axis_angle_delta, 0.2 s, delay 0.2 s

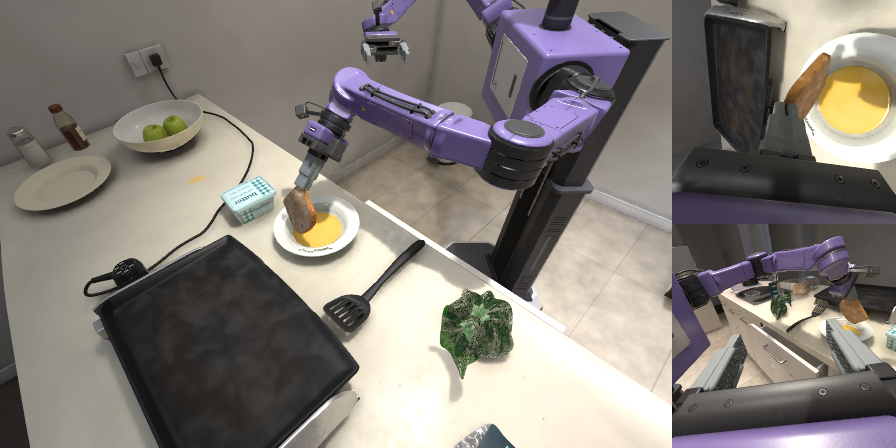R 437 -58 268, -14 99 -7, 99 14 6, 94. L 630 356 167, 49 51 -71, -49 -51 -71, 2. Camera 492 931 622, 9 -70 -71, -100 -6 -7

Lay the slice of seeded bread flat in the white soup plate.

right position: 0.0 0.0 0.0
left position: -1.2 -0.8 -3.7; rotation: -0.67 0.74 0.05 1.8; gripper: 0.6
